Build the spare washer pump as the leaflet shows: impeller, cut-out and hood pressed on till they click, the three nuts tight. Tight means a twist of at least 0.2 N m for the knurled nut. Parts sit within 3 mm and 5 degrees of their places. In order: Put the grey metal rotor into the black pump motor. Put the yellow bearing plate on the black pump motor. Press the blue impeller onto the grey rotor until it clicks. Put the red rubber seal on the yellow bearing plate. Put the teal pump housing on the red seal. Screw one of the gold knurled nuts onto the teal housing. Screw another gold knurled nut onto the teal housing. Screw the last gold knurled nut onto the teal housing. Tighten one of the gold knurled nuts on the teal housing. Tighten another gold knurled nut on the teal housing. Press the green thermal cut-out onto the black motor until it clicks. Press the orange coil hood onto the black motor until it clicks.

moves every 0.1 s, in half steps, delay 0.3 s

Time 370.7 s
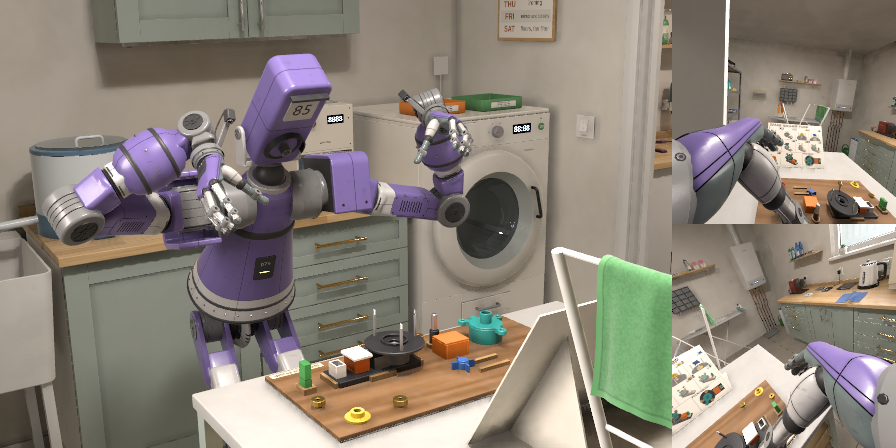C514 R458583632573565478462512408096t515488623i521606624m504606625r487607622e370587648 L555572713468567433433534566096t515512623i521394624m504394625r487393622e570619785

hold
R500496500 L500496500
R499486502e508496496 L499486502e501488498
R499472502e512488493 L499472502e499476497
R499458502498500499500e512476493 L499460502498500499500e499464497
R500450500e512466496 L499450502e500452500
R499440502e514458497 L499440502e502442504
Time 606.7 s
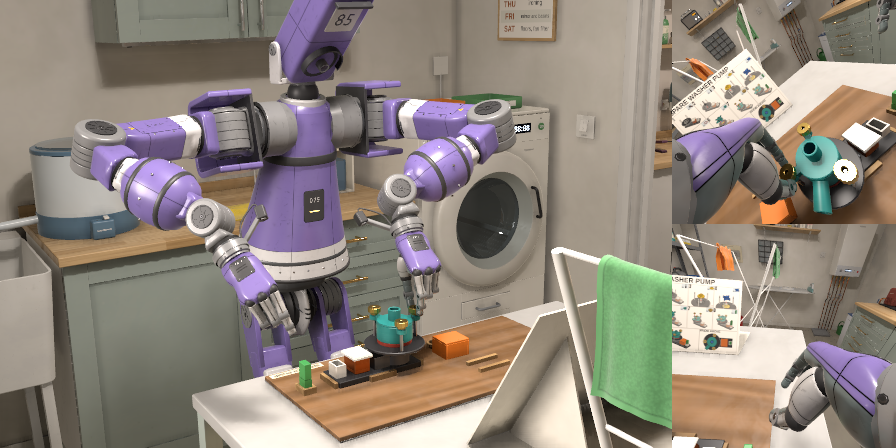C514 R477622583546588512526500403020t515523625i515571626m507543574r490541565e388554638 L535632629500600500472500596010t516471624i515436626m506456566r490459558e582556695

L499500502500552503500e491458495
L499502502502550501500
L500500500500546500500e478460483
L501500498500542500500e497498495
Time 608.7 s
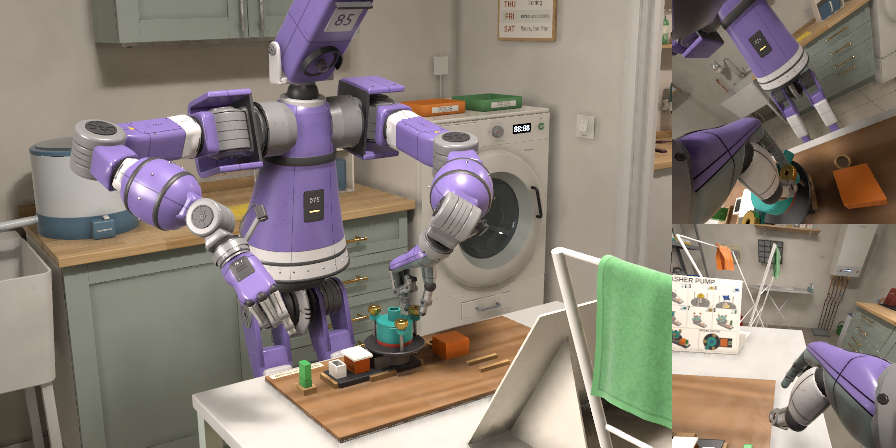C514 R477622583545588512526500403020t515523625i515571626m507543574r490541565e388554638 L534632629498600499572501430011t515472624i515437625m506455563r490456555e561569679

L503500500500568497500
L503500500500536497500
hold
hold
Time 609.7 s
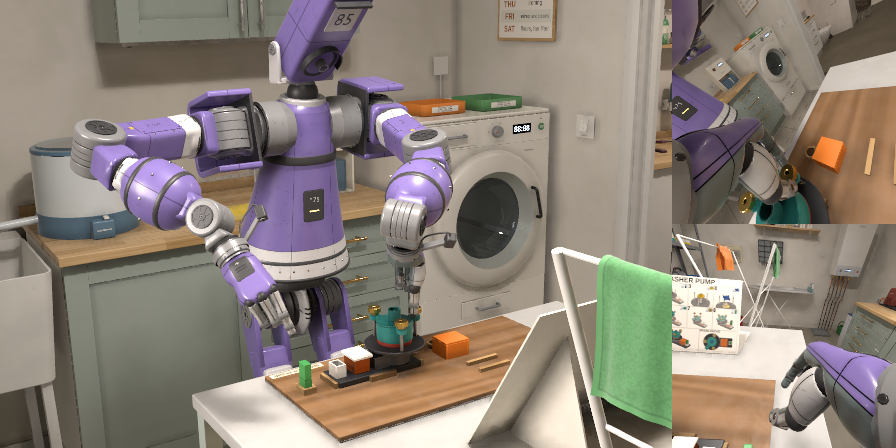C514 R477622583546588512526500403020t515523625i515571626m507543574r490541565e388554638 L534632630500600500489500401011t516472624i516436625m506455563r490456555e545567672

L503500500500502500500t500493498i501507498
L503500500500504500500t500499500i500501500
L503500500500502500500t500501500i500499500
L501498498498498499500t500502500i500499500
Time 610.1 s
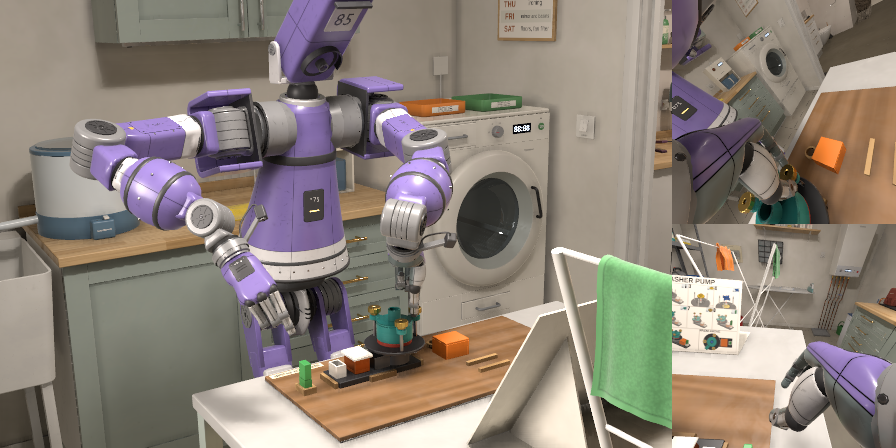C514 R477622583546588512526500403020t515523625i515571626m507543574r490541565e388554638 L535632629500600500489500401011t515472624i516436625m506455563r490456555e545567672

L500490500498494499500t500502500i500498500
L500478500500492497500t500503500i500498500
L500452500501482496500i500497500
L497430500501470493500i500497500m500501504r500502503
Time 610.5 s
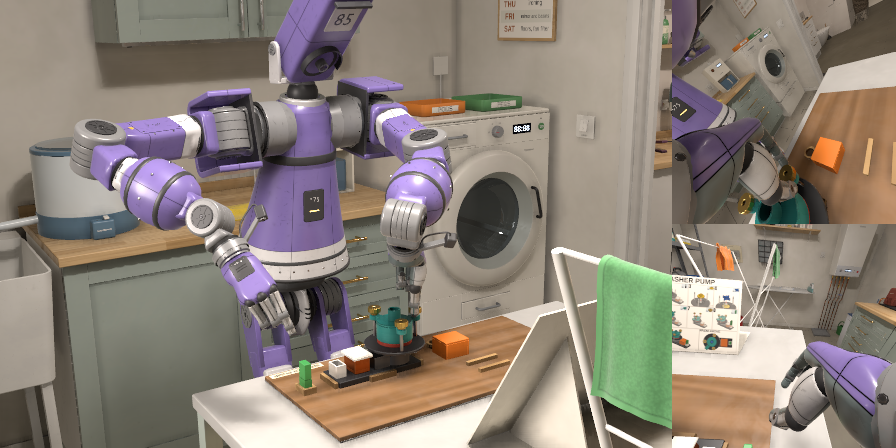C514 R477622583546588512526500403020t515523625i515571626m507543574r490541565e388554638 L535632629500600500488500401013t515473624i516434626m506455563r490456555e545567672

L497426500500456487500m500501507r500501505e508454499
L497436500502446484500m500501507r500501505e500456497
L498460499505442484500m500500506r500501506e492476497
L497486498507442485500m500500502r500501505e491500495
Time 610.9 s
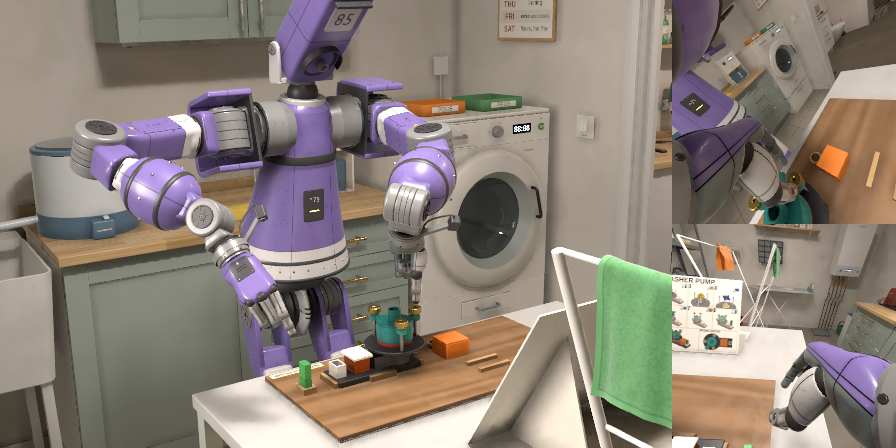C514 R477622583546588512526500403020t515523625i515571626m507543574r490541565e388554638 L535623629503600500501500400017t515476624i516431626m506456564r490457556e548562672

L498498496507442485500m500500502r500501504e488510496
L500500497510442485500m500500502
L500500497511442486500i499500500r500501501
L498502499513442487500
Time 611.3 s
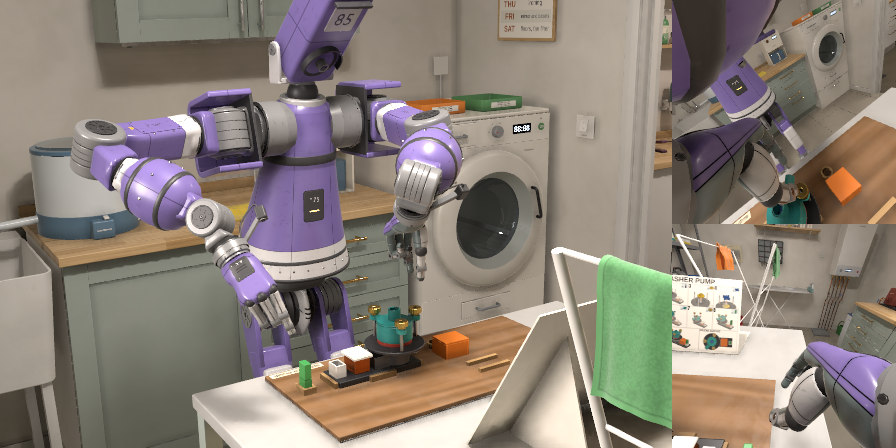C514 R477622583546588512526500403020t515523625i515571626m507543574r490541565e388554638 L535614630513599505534500406018t515476624i516430626m507457572r490459562e547557672

L500502497513442487500
L502500497513442490500
L501502496515442491500
L502502497515442494500e500510500
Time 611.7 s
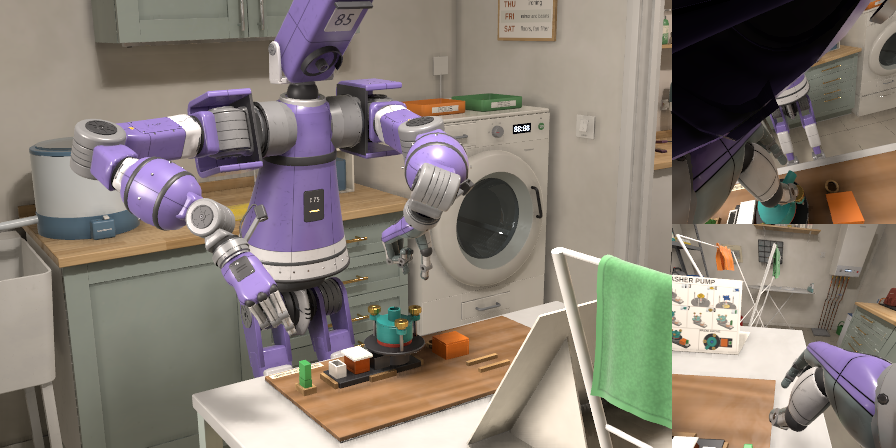C514 R477622583546588512526500403020t515523625i515571626m507543574r490541565e388554638 L535614629518597518569501428018t515476624i515430626m507457573r490460565e543560671

L502502497517442495500e523508506
L507502498517442495500
L505504497517442498500
L505500497517442501500
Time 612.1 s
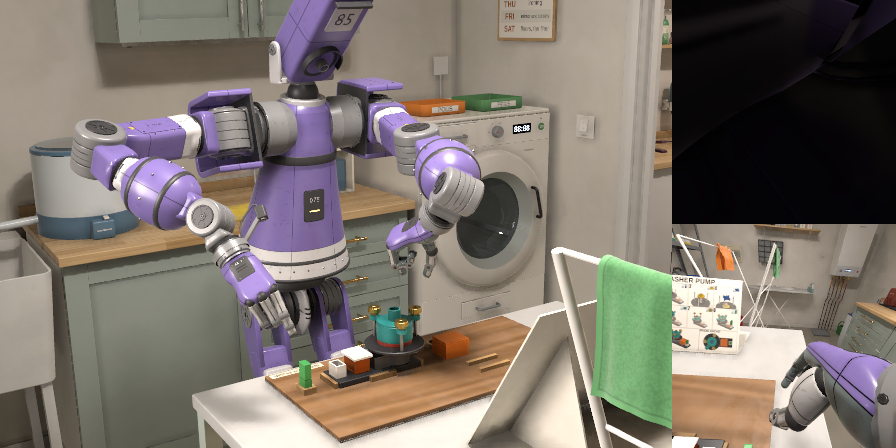C514 R477622583546588512526500403020t515523625i515571626m507543574r490541565e388554638 L535614629513592537594500467018t515476624i515430626m507457574r490460566e541563670

L507500498518442504500
L506500499516442505500
L507502501516440505500
L507502501515442507500
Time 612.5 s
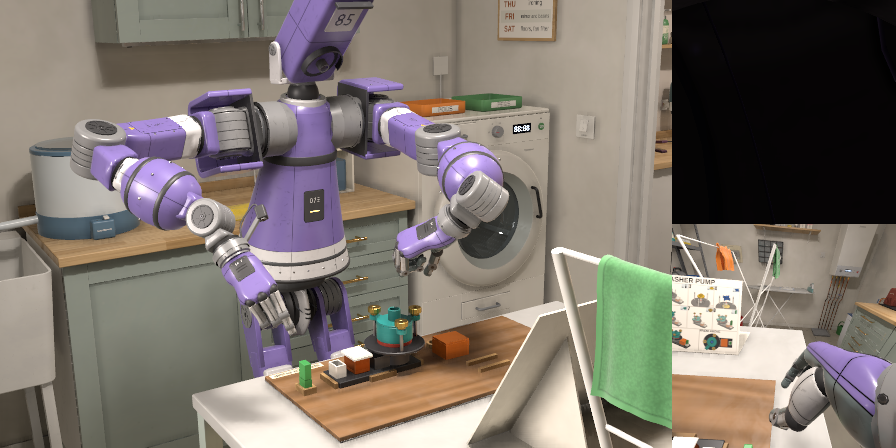C514 R477622583546588512526500403020t515523625i515571626m507543574r490541565e388554638 L535614629496586550600500508018t515476624i515430626m507457574r490460566e553564674

L507502501515442510500e574508561
L506502502514442511500
L506502505513440513500e570524576
L506502505510440513500e565526582
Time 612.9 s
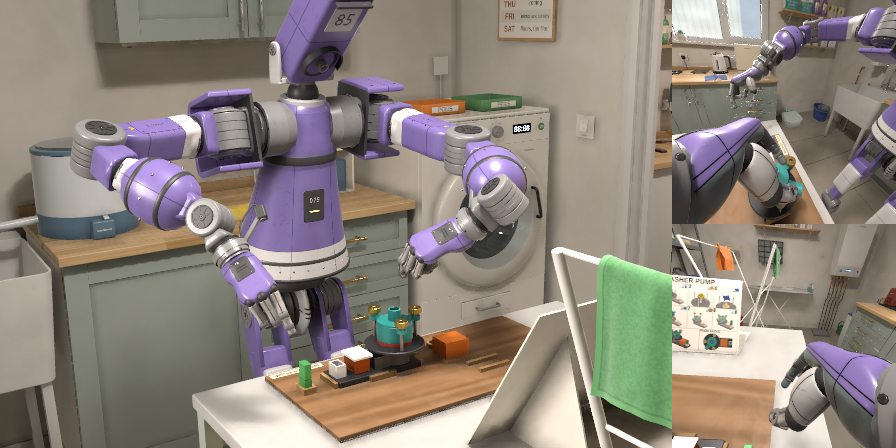C514 R477622583546588512526500403020t515523625i515571626m507543574r490541565e388554638 L535614629472579554588500547018t515476624i515430626m507457574r490460566e569567684

L508502506509440515500e560520583
L506502505508440516500e552512582
L505504507506442518500e545510582
L505502507505442517500
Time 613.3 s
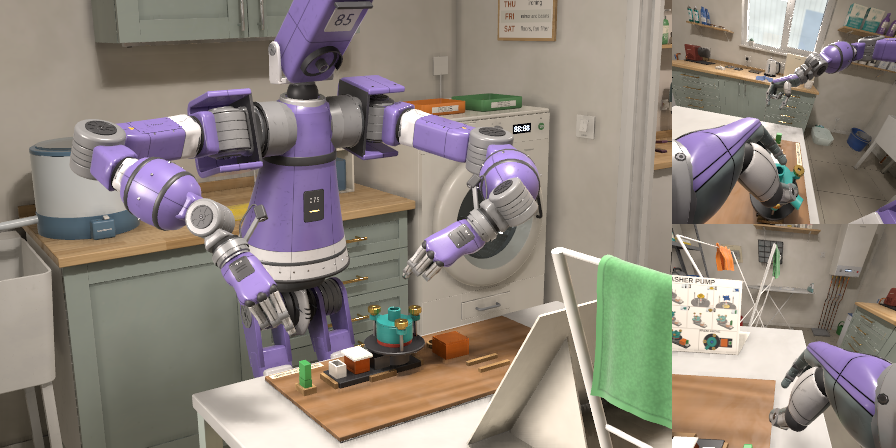C514 R477622583546588512526500403020t515523625i515571626m507543574r490541565e388554638 L535614629445571544562500578018t515476624i515430626m507457574r490460566e583570698

L504506508504442518500
L502502507501442518500
L501502508501442518500
L501502508499440517500
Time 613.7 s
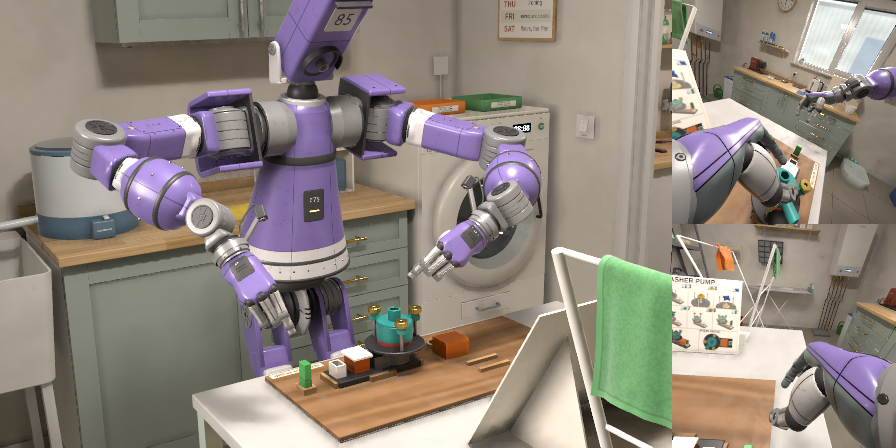C514 R477622583546588512526500403020t515523625i515571626m507543574r490541565e388554638 L536614629426563523530500595018t515476624i515430626m507457574r490460566e592572715

L499502507496442518500
L498500506494442518500e510440500
L498500506492442517500
L499508507493440515500
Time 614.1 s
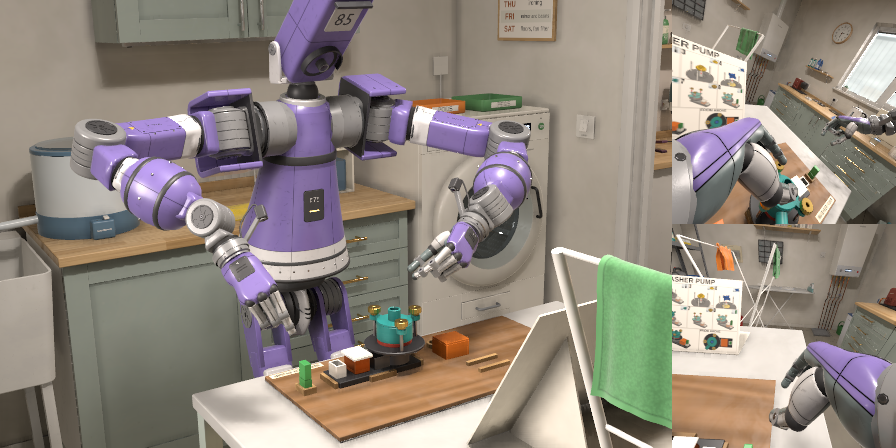C514 R477622583546588512526500403020t515523625i515571626m507543574r490541565e388554638 L536615630416552486484500599018t515476624i515430626m507457574r490460566e597570728

L499516507489440514500
L498530506489442511500
L495548503489448511500
L493560502490454510500
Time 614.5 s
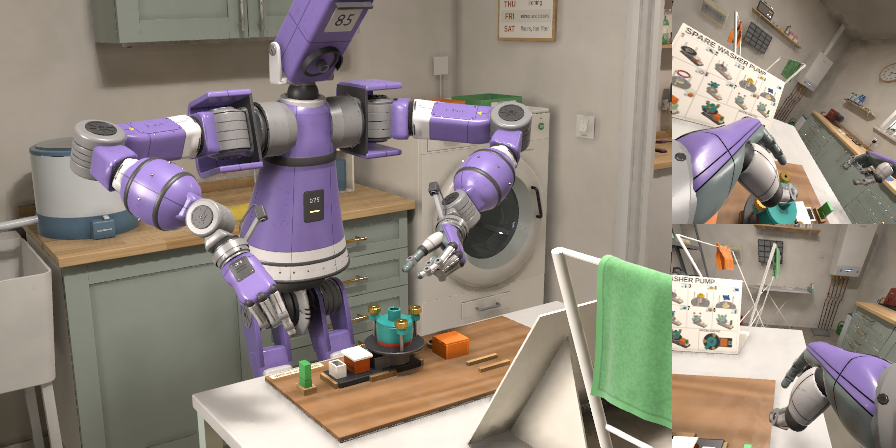C514 R477622583546588512526500403020t515523625i515571626m507543574r490541565e388554638 L536614630423540450446500584018t515476624i515430626m507457574r490460566e598562727

L494556501492466507500
L497536500493478502500
L500518500496488502500
hold
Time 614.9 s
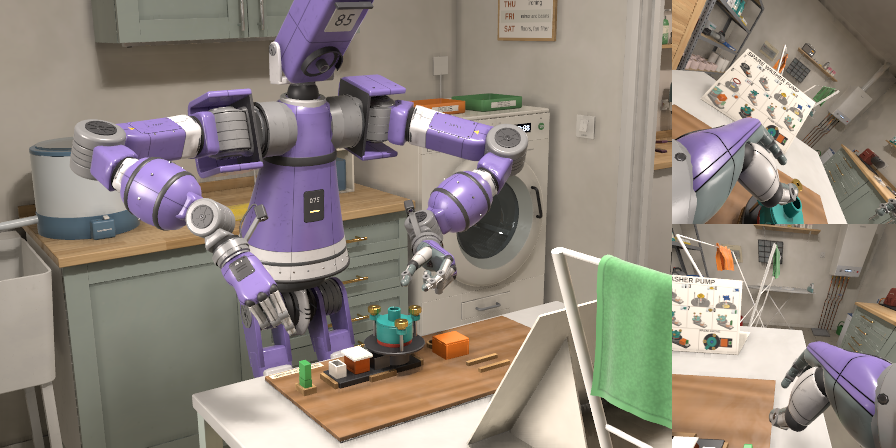C514 R477622583545588512526500403020t515523625i515571626m507543574r490541565e388554638 L536623631444530423419500559018t515476624i515430626m507457574r490460566e594576721

L498502499
hold
hold
hold
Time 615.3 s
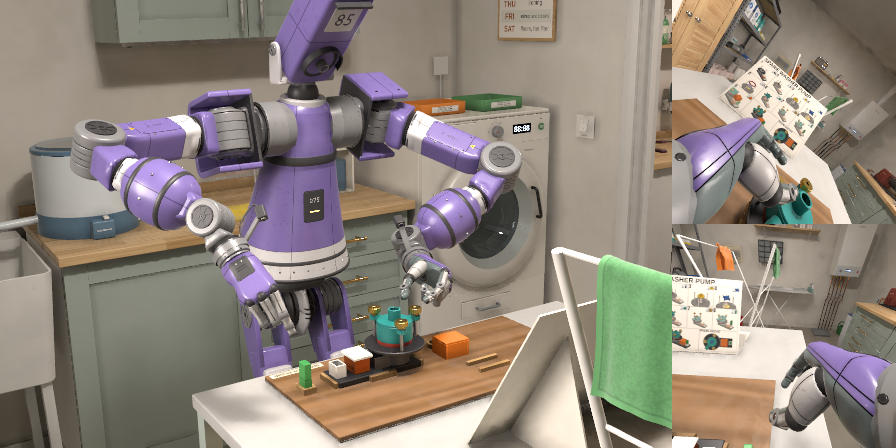C514 R477622583546588512526500403020t515523625i515571626m507543574r490541565e388554638 L536627631452527417413500550018t515476624i515430626m507457574r490460566e591583719

hold
hold
L497500500
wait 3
L502502501t500501500i500499499
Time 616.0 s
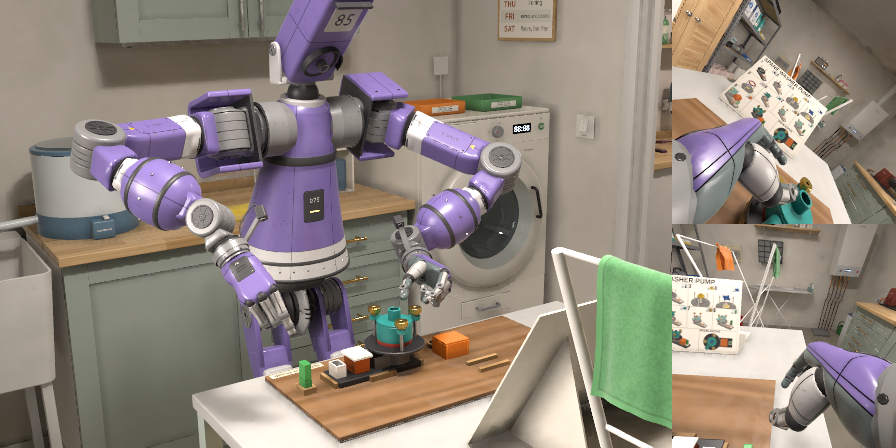C514 R477622583546588512526500403020t515523625i515571626m507543574r490541565e388554638 L535628630452527417413500550018t515476624i515430626m507457574r490460566e591583718

L502508501
L500520500i500499500
L500528500
L500528500
L500520500e492506494
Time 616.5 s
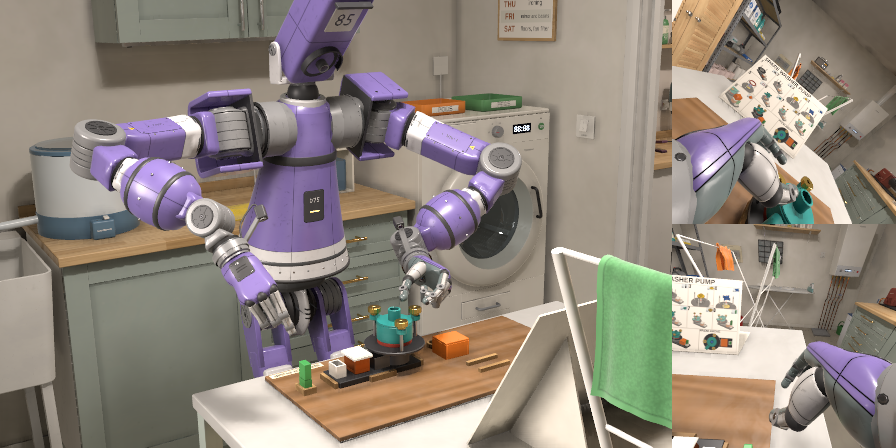C514 R477622583546588512526500403020t515523625i515571626m507543574r490541565e388554638 L536628631452527417413500550019t515477624i515430625m507457574r490460566e591583719

hold
L500502500
hold
hold
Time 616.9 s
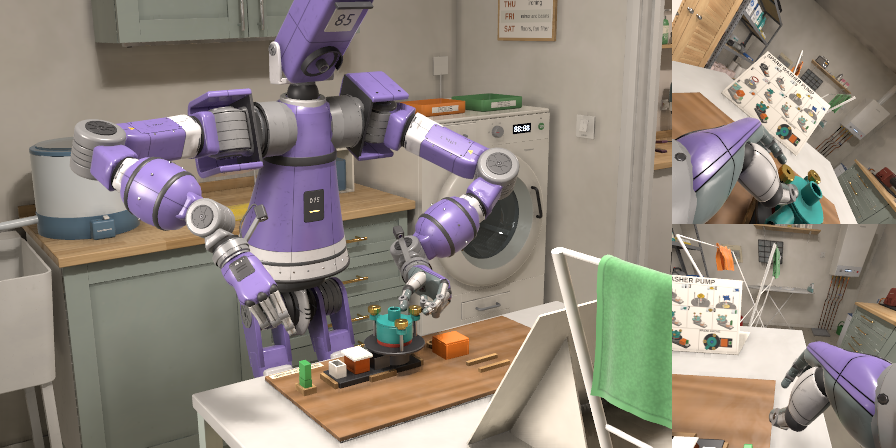C514 R477622583546588512526500403020t515523625i515571626m507543574r490541565e388554638 L536633630452527417413500550019t515477624i515429626m507457574r490460566e589586718

hold
Lt500495500i500506500
hold
L502500501t500495500i500506500
Lt500496500i500506500
Lt500499500i500506500
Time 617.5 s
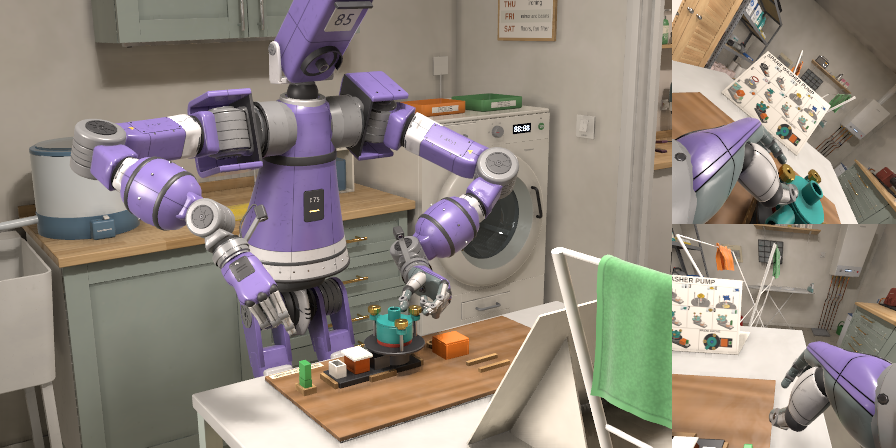C514 R477622583546588512526500403020t515523625i515571626m507543574r490541565e388554638 L536634631452527417413500550019t515477624i515429626m507457574r490460566e589586718

Li500503499
Lt502483494i503518493m500500499r500500499
Lt504466486i507533484m500500497r500500497
Lt506456478i509541476
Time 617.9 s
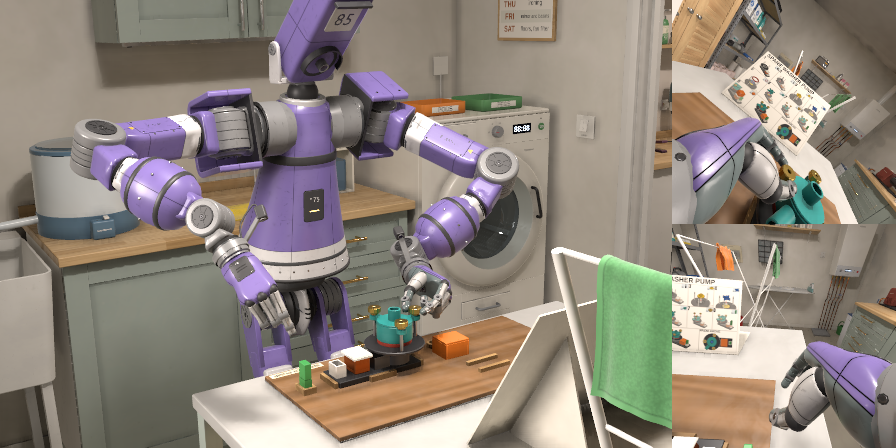C514 R477622583546588512526500403020t515523625i515571626m507543574r490541565e388554638 L536634631452527417413500550011t515473625i515436626m507457574r490460566e589586718

Lm500500497r500500497
L501500498500508500500i509541476m500500497r500500497
L504500498500524500500m500500497
L505500497498536499500m500500497r500500497
L507500495500540500500
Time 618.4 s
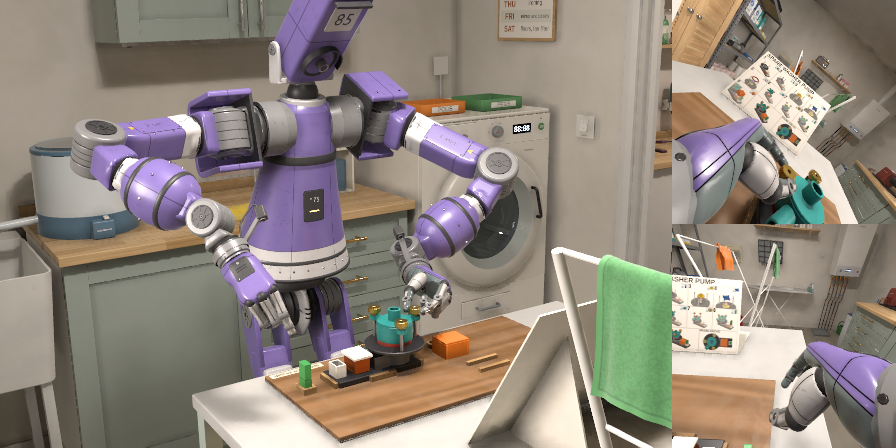C514 R477622583546588512526500403020t515523625i515571626m507543574r490541565e388554638 L536634631452527417413500550008t515470624i515437625m507457571r490460563e589586718

L507498495500542500500m500500497r500499497
L505498494500542500500e513476510
L504500495501532498500m500500497
L502500497501516498500m500499498r500499499
